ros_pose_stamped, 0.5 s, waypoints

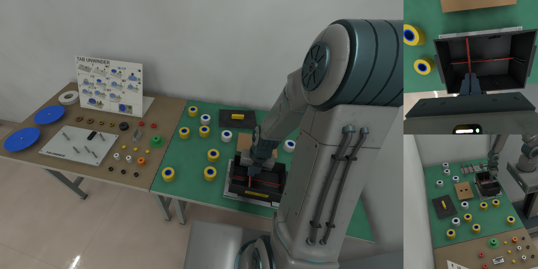R 383 27 918, 0 0 -100, -6 -100 0, 2. Base. Camera 0 163 1571, 64 11 -76, 17 -99 0
pose: {position: {x: 0.3828, y: 0.0275, z: 0.9178}, orientation: {x: -0.999, y: 0.032, z: 0.001, w: 0.002}}
gripper: {position: 0.0017}
base: {forward: 0.0000, left: 0.0000, turn_left: 0.000}

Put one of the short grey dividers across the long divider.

pose: {position: {x: 0.3819, y: 0.0275, z: 0.8876}, orientation: {x: -1.000, y: 0.031, z: 0.001, w: 0.002}}
gripper: {position: 0.0000}
base: {forward: -0.0001, left: 0.0000, turn_left: 0.000}
